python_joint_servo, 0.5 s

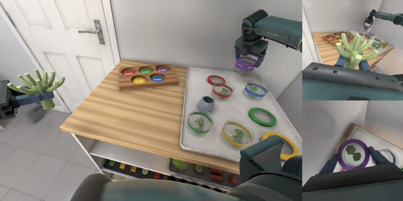R joints 112 66 -118 56 -109 78 74, 491 -696 972, 8 -52 -85, -99 -14 -1, 94. L joints 80 68 -84 106 -21 38 -78, 485 143 1028, 26 -94 -20, -96 -26 -1, 33. Torso joints 330. Base. Head -21 43. Camera 106 -31 1263, 68 -27 -68, -37 -93 0
right.servo_j([1.963, 1.152, -2.063, 0.984, -1.901, 1.363, 1.284])
right.gripper.move(0.094)
left.servo_j([1.390, 1.184, -1.461, 1.851, -0.373, 0.656, -1.367])
left.gripper.move(0.033)
torso.move(0.330)
base.move(0.000, 0.000, 0.000)
head.move(-0.375, 0.754)

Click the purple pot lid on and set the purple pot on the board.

right.servo_j([1.963, 1.152, -2.063, 0.983, -1.901, 1.363, 1.283])
right.gripper.move(0.082)
left.gripper.move(0.020)
base.move(0.014, 0.019, -0.015)
